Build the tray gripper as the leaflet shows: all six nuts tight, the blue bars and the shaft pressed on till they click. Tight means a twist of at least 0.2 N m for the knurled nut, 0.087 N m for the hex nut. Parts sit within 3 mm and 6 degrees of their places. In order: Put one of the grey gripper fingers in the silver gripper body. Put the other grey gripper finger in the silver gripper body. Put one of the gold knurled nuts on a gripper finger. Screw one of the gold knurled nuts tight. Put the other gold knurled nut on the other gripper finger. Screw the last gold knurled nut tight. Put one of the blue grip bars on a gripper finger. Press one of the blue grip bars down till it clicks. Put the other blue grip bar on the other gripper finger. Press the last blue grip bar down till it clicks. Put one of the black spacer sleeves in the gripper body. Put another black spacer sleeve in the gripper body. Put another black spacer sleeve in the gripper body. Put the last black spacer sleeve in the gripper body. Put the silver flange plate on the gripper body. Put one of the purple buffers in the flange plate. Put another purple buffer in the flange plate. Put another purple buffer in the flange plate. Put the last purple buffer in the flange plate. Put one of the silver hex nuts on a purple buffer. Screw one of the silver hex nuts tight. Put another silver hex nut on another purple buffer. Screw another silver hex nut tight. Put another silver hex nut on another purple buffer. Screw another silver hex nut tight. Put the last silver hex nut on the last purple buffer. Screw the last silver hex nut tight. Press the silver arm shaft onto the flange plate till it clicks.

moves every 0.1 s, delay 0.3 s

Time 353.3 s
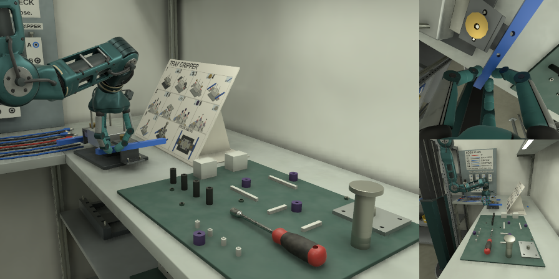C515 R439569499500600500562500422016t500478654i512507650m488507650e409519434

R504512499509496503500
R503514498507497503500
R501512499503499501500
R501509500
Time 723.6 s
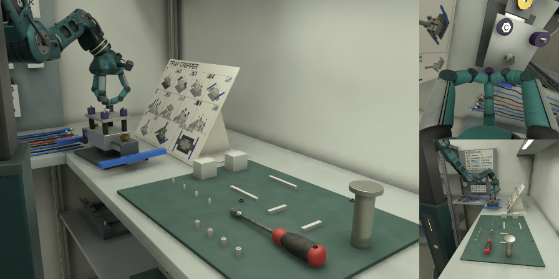C515 R426551550500600500406500467005t500489636i509505636m491505636e399503480

R500501500500551500500
R499501501500545500500
R499500500500538500500
R500500500500522500500
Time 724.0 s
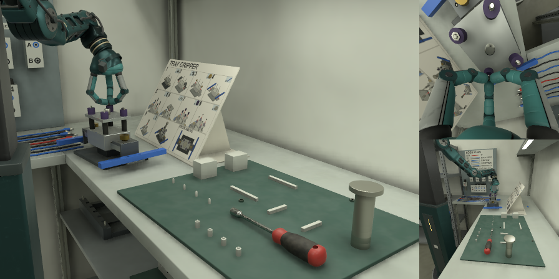C515 R426551550501600500412501548005t500489636i509505636m491505636e401490494

hold
R499501500500501501500t500502499i497498498m504497497
Rt500503499i496498498
hold
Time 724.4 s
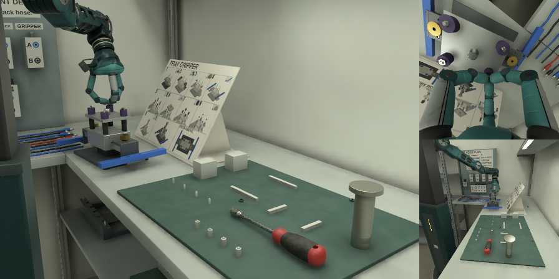C515 R426551550501600500448501585005t500489636i509505636m491505636e405476503

R499501500500499500500t500502499i498498499m503498498
Rt500500499i499500500m501499500
R499501500500494500500t500499500i501500500m499500500
R499502501500479500500t500498500i502501500m498501500
